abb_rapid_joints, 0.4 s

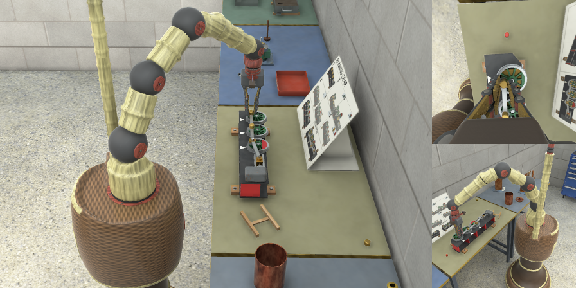R joints -40 29 19 80 0 52 -40, 533 430 142, 0 0 -100, 99 -17 0, 18. Torso joints 234. Base. Camera 135 -1421 1345, 11 80 -59, 99 -14 -1
MoveAbsJ [-40.5,28.7,18.9,79.8,-0.1,52.1,-39.7], vmax, fine, tool0;
g_MoveTo 17.9;
Set_torso [233.6];
Set_base [0.0,0.0,0.0];

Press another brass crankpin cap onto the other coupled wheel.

MoveAbsJ [-40.5,29.3,19.2,79.6,-0.1,51.5,-39.6], vmax, fine, tool0;
g_MoveTo 7.9;
Set_base [0.0,-0.1,0.0];
